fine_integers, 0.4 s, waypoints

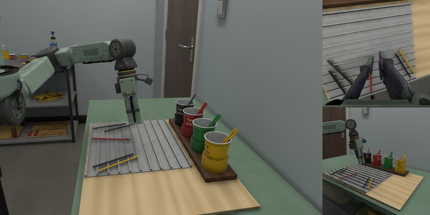R 623 76 109, 15 -20 -97, -19 -97 17, 13. Base. Camera 539 -736 455, 20 92 -35, 98 -20 4
62320,7560,10902,29275,-2550,2554,1276,0,0,0

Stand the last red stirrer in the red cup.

60285,9426,5904,29240,-2651,-215,1277,-1,8,2
